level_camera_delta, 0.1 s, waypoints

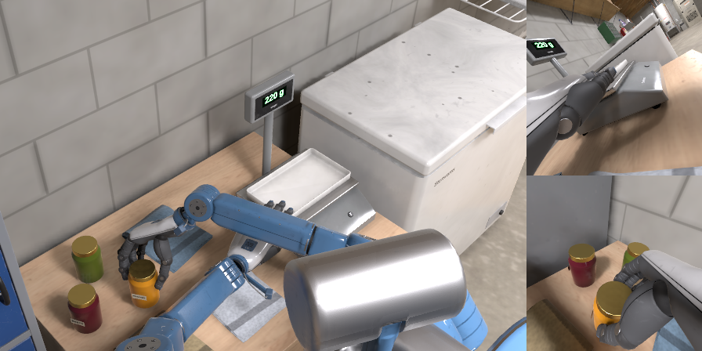R -276 1391 1132, -15 89 -42, -93 1 36, 71, tips 21 20 177, 30 112 178, 5 113 178, -18 106 173, -39 108 155. L 66 1450 1271, 24 85 47, -35 53 -77, 42, tips 79 -147 106, 38 -204 137, 6 -218 145, -25 -206 138, -56 -171 125. Camera 1490, 2 67 74, 100 -3 0

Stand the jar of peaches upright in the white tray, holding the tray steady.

R510457510500501501485t502528496i499484498m501489498r500501500l500501500 L500500499499499499499t500500500i500500500m500500500r500500500l499497495
